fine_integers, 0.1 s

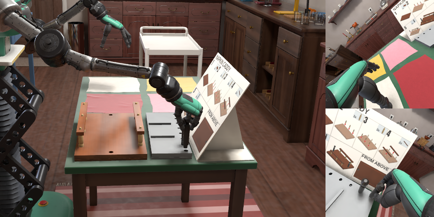R 636 -399 868, 0 21 -98, 100 0 0, 6, tips 15 32 124, 16 61 125, 7 45 63, -10 42 56, -22 41 51. L 417 262 992, 0 0 -100, -100 0 0, 96, tips 15 12 123, 21 -106 124, 4 -106 125, -13 -107 122, -28 -104 102. Base. Camera 385 -1682 1406, 12 93 -34, 99 -12 3
63577,-39874,86822,-21160,-21060,-2177,597,1519,3178,12380,1592,6060,12550,674,4489,6307,-979,4212,5622,-2174,4113,5133,41680,26234,99182,-22186,22225,-28,9600,1503,1199,12309,2111,-10566,12424,402,-10620,12530,-1254,-10691,12154,-2814,-10436,10223,0,0,0

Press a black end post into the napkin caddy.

63607,-39837,87208,-21134,-21080,-2190,0,1624,4334,12019,1756,4926,12196,672,4490,6296,-987,4229,5587,-2104,4033,5198,41694,26227,99173,-22184,22230,-29,9600,1502,1198,12309,2111,-10566,12424,402,-10620,12530,-1255,-10691,12154,-2815,-10436,10223,-4,-10,0
